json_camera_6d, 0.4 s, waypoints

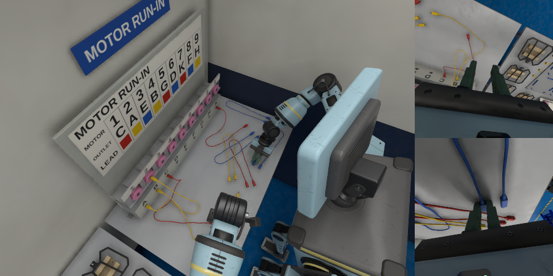R 256 129 1237, -29 82 49, 80 49 -34, 12. L 37 287 732, -9 54 84, -35 77 -53, 30. Base. Camera 1910, -1 -57 -83
{"right": {"position": [0.256, 0.129, 1.237], "rotation": [0.520, -0.293, 0.802, 0.802, 0.490, -0.341], "gripper": 0.012}, "left": {"position": [0.037, 0.287, 0.732], "rotation": [0.932, 0.341, -0.122, -0.351, 0.772, -0.530], "gripper": 0.030}, "base": [0.000, 0.000, 0.000]}

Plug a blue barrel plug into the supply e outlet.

{"right": {"position": [0.251, 0.107, 1.213], "rotation": [0.616, -0.230, 0.753, 0.696, 0.606, -0.385], "gripper": 0.000}, "left": {"position": [0.036, 0.287, 0.732], "rotation": [0.932, 0.342, -0.119, -0.351, 0.774, -0.527], "gripper": 0.030}, "base": [0.000, 0.000, 0.000]}
